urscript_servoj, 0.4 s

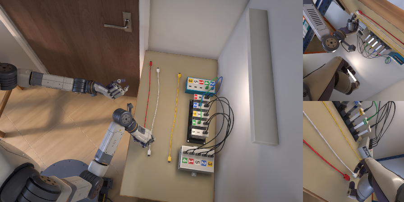R joints 11 6 -3 97 -38 -109 51, 449 -357 833, -34 -14 -93, 37 -93 0, 15, tips 17 26 106, 18 68 108, 6 44 74, -10 40 66, -22 39 60. L joints 56 15 -90 72 45 28 -80, 617 -153 1006, 84 -51 19, 52 85 -3, 11, tips 15 -28 124, 15 -65 125, 6 -44 74, -10 -40 66, -21 -39 59. Torso joints 771. Base. Camera 205 -489 2000, 37 17 -91, 49 -87 4
servoj([0.1904, 0.1029, -0.0597, 1.6917, -0.6592, -1.8961, 0.8860]) # right
rq_move(214) # right
set_thumb([0.017, 0.026, 0.106]) # right
set_index([0.018, 0.068, 0.108]) # right
set_middle([0.006, 0.044, 0.074]) # right
set_ring([-0.010, 0.040, 0.066]) # right
set_little([-0.022, 0.039, 0.060]) # right
servoj([0.9773, 0.2641, -1.5630, 1.2603, 0.7826, 0.4932, -1.4018]) # left
rq_move(225) # left
set_thumb([0.015, -0.028, 0.124]) # left
set_index([0.015, -0.065, 0.125]) # left
set_middle([0.006, -0.044, 0.074]) # left
set_ring([-0.010, -0.040, 0.066]) # left
set_little([-0.021, -0.039, 0.059]) # left
set_torso([0.771])
set_base([0.000, 0.000, 0.0000])

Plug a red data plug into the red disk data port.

servoj([0.1484, 0.1295, -0.0835, 1.6558, -0.6146, -1.7920, 0.8918]) # right
rq_move(213) # right
set_thumb([0.017, 0.025, 0.106]) # right
set_little([-0.021, 0.040, 0.060]) # right
rq_move(226) # left
set_middle([0.006, -0.043, 0.074]) # left
set_ring([-0.010, -0.040, 0.065]) # left
set_little([-0.022, -0.039, 0.059]) # left
set_base([0.000, 0.000, -0.0003])
